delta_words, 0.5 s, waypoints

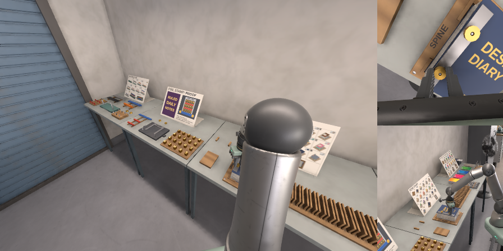R 270 561 453, 0 100 0, 100 0 8, 20. Base. Head -9 34. Camera 654, 0 56 83, 100 0 0

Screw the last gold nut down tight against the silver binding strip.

R ccw 47 open 13 B500500500
